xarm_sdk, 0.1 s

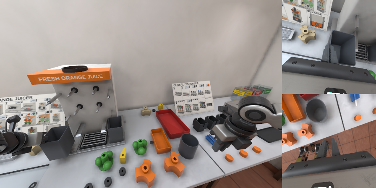R 352 -340 191, 15 0 -99, 0 -100 0, 15. L 494 430 157, 70 11 -71, 15 -99 0, 2. Base. Camera 132 -8 545, 90 -8 -42, -9 -100 0
right.set_servo_cartesian([351.8, -339.7, 191.4, -180.0, -8.7, 0.2])
right.set_gripper_position(119)
left.set_servo_cartesian([493.7, 429.9, 156.7, -179.8, -44.9, 8.5])
left.set_gripper_position(19)
base.move(0.0, 0.0, 0.0)

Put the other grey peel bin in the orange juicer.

right.set_servo_cartesian([351.4, -339.9, 191.3, -179.9, -8.7, 0.2])
left.set_servo_cartesian([523.4, 425.2, 149.7, -179.9, -45.0, 8.6])
left.set_gripper_position(1)
base.move(-0.1, 0.0, 0.0)
